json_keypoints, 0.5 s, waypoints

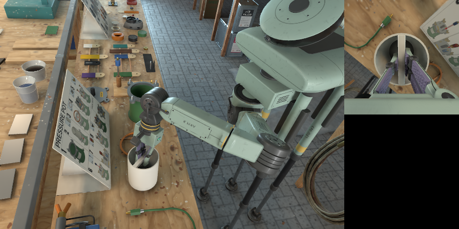R 684 24 139, 18 10 -98, 50 -86 0, 12. Base. Camera 914 535 879, -40 -62 -67, -88 46 10
{"arm": {"points": [662.8, 12.0, 256.9, 675.7, 38.3, 139.5, 691.9, 10.5, 139.4]}, "base": [0.0, 0.0, 0.000]}

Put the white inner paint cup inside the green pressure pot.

{"arm": {"points": [650.9, -67.8, 398.4, 673.7, -58.2, 280.6, 673.5, -78.2, 280.6]}, "base": [-0.1, 0.0, 0.000]}
